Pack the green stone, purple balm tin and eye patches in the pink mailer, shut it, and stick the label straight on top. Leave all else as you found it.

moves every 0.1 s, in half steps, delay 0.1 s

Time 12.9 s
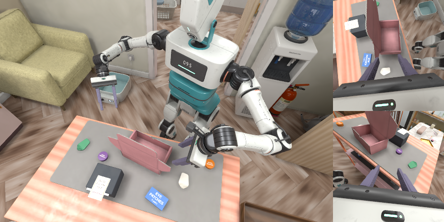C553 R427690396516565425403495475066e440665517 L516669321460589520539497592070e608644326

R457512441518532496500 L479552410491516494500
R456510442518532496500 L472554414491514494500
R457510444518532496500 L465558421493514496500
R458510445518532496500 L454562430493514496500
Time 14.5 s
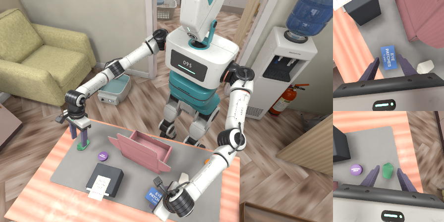C553 R394704354480594473419500558066e435657441 L495708289472594521559500581070e567647329

R497520497
R499508499500500500500
R500500500
hold
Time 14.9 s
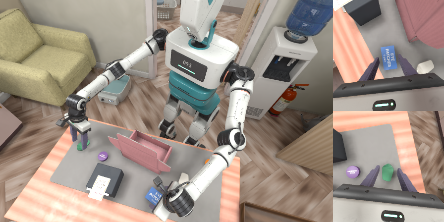C553 R394708353480594472419500559066e436658440 L495708289472594521559500581070e567647329

R500502500500500500497 L500502500500500500497
R499514496 L499514501499498499500
R497524492 L500526503
R497528492 L500528503500498500500
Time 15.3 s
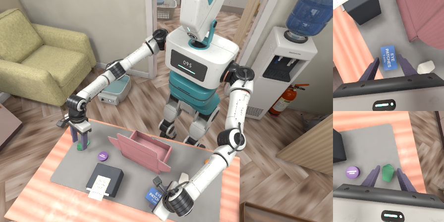C553 R394710353480594472419500559063e436659439 L495710289472594520558500581070e567647329

R499522496 L497522503501500501496
R499512499 L497512503
L499504501500500500500
R500500500500500500497
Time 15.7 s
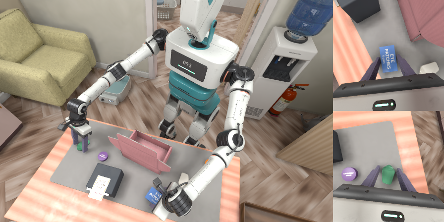C553 R393714352480594472419500559063e438659438 L495713290472594520558500581062e567649329

L501500499500500500497
L500500500
R500500500 L500500500500500500497
hold
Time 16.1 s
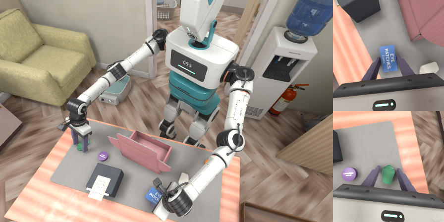C553 R393714352480594472419500559061e438659438 L495714290472594520558500581056e567649329

R500500500500500500497 L500500500500500500497
hold
R500500500500500500497 L500500500500500500497
hold
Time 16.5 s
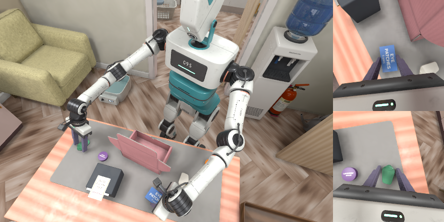C553 R393714352480594472419500559054e438659438 L495714290472594520558500581054e567649329

R500500500500500500497
L500500500500500500497
R500500500500500500497
hold
R500500500500500500497
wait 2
R500480500 L500480500
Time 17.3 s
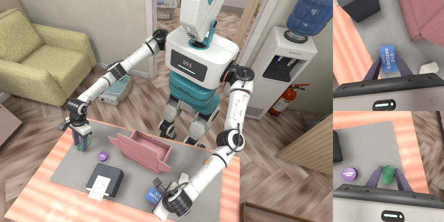C553 R393714352480594472419500559049e438659438 L495714290472594520558500581053e567649329

R506460500e499494501 L501460501500496500500
R533448504500498500500 L507444507500486500500
R564450509500496500500 L519440515500474500500
R585454513500494500500 L534448522500468500500
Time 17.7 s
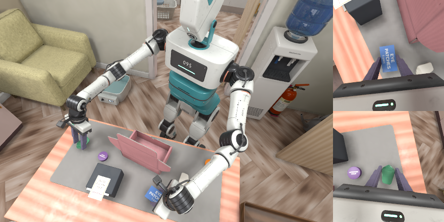C553 R396707352480594472419500558049e437659439 L496706290471594519554500584053e571648327

R598462515500494500500 L548464525500466500500
R602466510501494499500 L554480528501466501500
R603470509501494499500 L555488529501466501500
R606472506501494499500e499494499 L553492529503466500500
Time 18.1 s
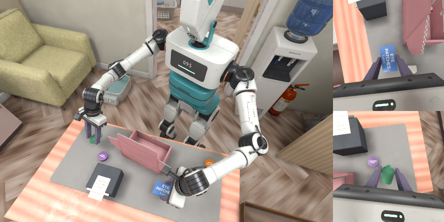C553 R416698355481594471416500555049e436663443 L505698295467594510531501595053e591650325

R606474503501494499500e494480494 L550494529503466500500
R605478499501494499500e496472484 L546498531501464499500
R607482496501494499500e501472476 L541502532501464499500
R607488490501494499500e508474469 L533500535501466501500
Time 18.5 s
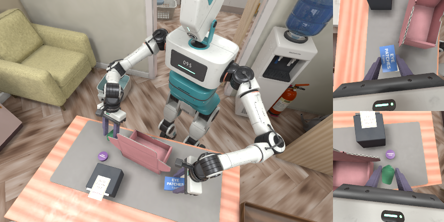C553 R439692355482594470414499551049e436660442 L516696302466594501504501600053e608650327

R607494485500494497500e512468462 L527498538501466501500
R599504479500494497500e518474459 L519496541501464499500
R583514478e526490459 L507494541501464499500
R558520481500496500500 L496492541500466500500
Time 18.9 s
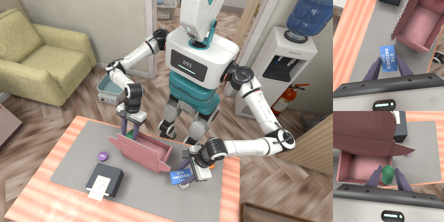C553 R462691352484594470412500547049e438654434 L523696310466594492478500597053e617650329

R532520487 L490490538501466501500
R514514494 L482488536503464500500
L479486533501464499500
L478484531500466500500
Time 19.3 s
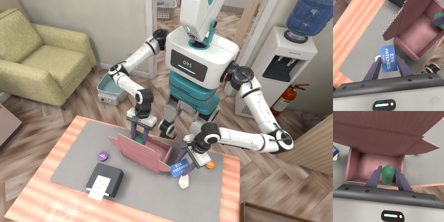C553 R471695349484594470411499546049e442655429 L521694318469594484452500588053e614650328

R500498500 L480486528500466500500
L486488526501470499500
L492490520501478499500
L496494510500488500500
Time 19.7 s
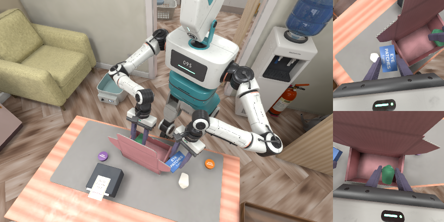C553 R471695349484594469411500546049e442655429 L517691325475594477432500573053e603652326

hold
hold
R500516500500498500495
R499536501
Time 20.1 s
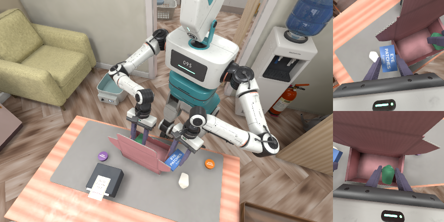C553 R471695349484594469411500546049e442655429 L516690326476594475428500570053e601652326

R499554501
R500560500
R500556500
R500544500
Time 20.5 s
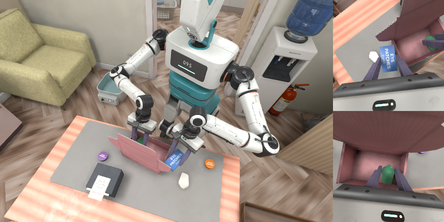C553 R471705349484594469411500545049e443660432 L516690326476594475428500570053e601652326

R500532500
R500520500500500500510
R500510500500500500508
hold
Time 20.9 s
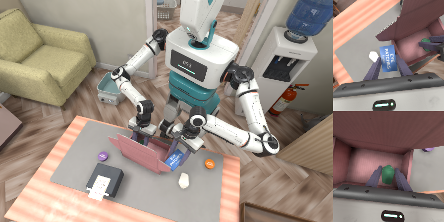C553 R471713349484594469411500545049e443663433 L516690326476594475428500570053e601652326

hold
hold
R501500501
hold
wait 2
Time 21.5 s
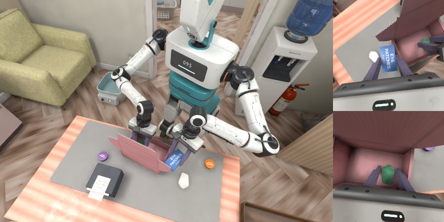C553 R471713349484594469411500545057e443663433 L516690326476594475428500570053e601652326

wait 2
R500484500
R500464500
R501442499
R499428499
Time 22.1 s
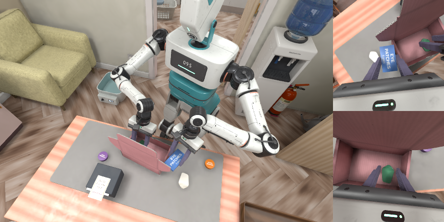C553 R471708349484594469411500545057e443662433 L516690326476594475428500570053e601652326

R487424502500492500500
R470426502500482500500 L499500501500498500500
R446440506497474500500 L486498509500490500500
R428458511497468500505 L476498516500480500500
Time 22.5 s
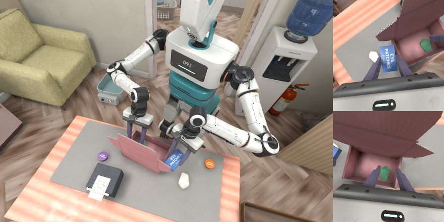C553 R466691349487594467407500536057e440654432 L516690326477594475427500568053e601652326

R418474512499466499500 L466496523500472500500e441492495
R414482511497466500500 L462494524500468500500e432480495
R412494509497466500500 L459494524500468500500e429476498
R412508507499466501500 L456496524500468500500e429472501
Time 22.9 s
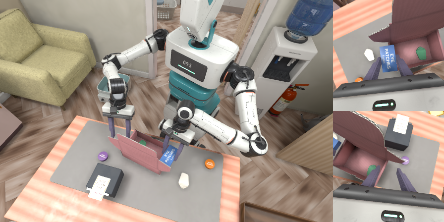C553 R448686352496593463401501512062e432650443 L508689331482594471414500551053e589650325

R415522495499466501500 L455500523500468500500e428470505
R421532481497464500500 L454504522500468500500e429470509
R432542464497464500500 L455512517499468501500e432478515
R449550452497466503500 L458518515499470501500e444480515
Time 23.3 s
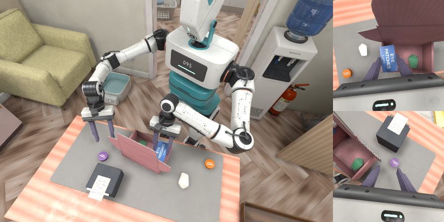C553 R430691350507592462401501485062e429650448 L498690336491594467404500529053e573644326

R473560454497476503500 L472522509501476501500e461486512
R491564463499484501500 L484520504501484501500e479494507
R501552479 L494512500500492500500e492498503
R504534487
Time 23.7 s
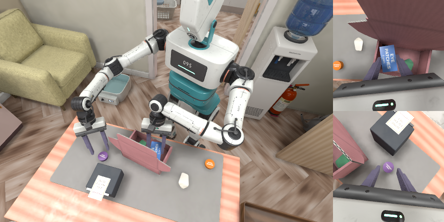C553 R425704341513592463405501469062e434651439 L493694338496594466401500513053e563641329

R503518494
hold
R500500500
hold
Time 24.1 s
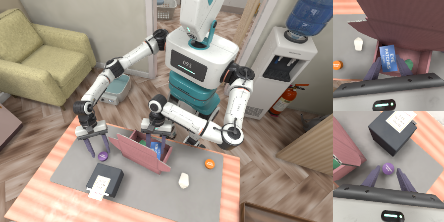C553 R425707340513592463405500469062e436653437 L493694338496594466401500512053e563641329

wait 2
R501512499500500500497 L499516501e500498500
R504526496 L499536501e501492499
R504530493 L500552500e503508500
R503522494 L501560499e504522501
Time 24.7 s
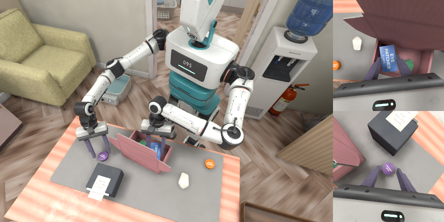C553 R425710340513592463405500469062e436654437 L492698338496594466401500512053e563640329

R501512499 L501556501
R500506500 L500544500
L499532501
L500522500
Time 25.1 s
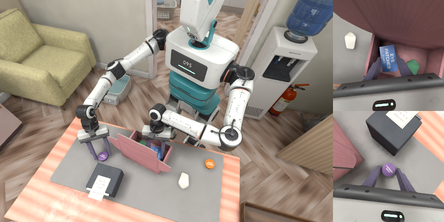C553 R426713339513592463405500469059e437655436 L493710338496594466401500512053e563645330

R500498500500500500497
R500498500500500500497 L500502500
hold
L500500500500500500508
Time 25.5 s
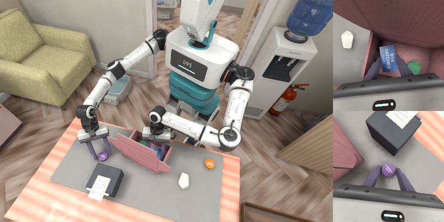C553 R426713339513592463405500469059e437655436 L493713338496594466401500512053e564646330

R500500500500500500497
hold
R500500500500500500497
hold
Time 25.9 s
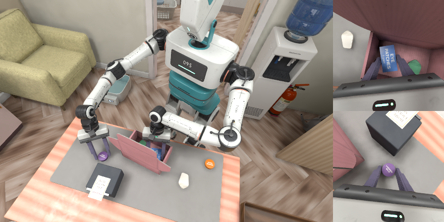C553 R426713339513592463405500469053e437655436 L493713338496594466401500512061e564646330

R500500500500500500497
hold
R500500500500500500497
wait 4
R500500500500500500495 L500482500
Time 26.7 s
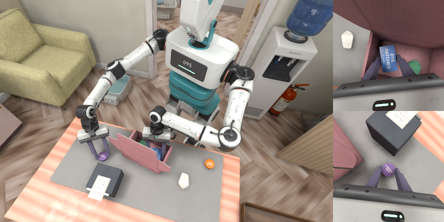C553 R426713339513592463405500469048e437655436 L493713338496594466401500512061e564646330

R500498500 L500458500
R500482500 L500434500
R504462504 L504418499500502500495
R516450524500508500500 L514416489503512497500
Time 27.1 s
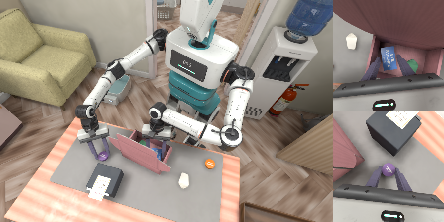C553 R426712339513592463405500469048e437654436 L492704338496594466401500512061e563642329

R529446545500514500500 L528424477504524493500e538436481
R544448560500518500500 L534438471504532493500
R560450562501518499500e477508558 L534450474507534493500
R574456547501518499500 L532462476507536493495
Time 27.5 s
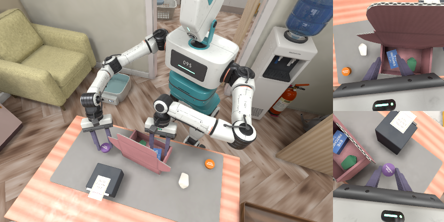C553 R432700347508592461403499478048e431653447 L497688334494595469404503528056e571631326

R584460529501520499500 L529466476507536493500
R592468503501520499500 L527470479506536491495
R595478481501518499500 L525472480506536491500
R593490462501518499500 L522478480507536493495
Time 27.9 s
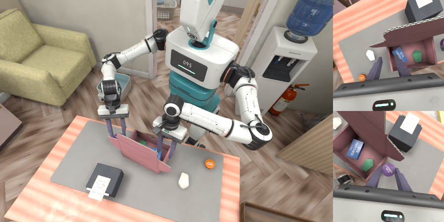C553 R449692354502592461400499493048e430654449 L504680329491597476416506554046e581628324

R587498451499518499500 L520480480507538493500
R577508447499516499500 L520482480507538493495
R566514450500514500500 L520482480506536491500
R548516463500512500500 L518484481506536491495
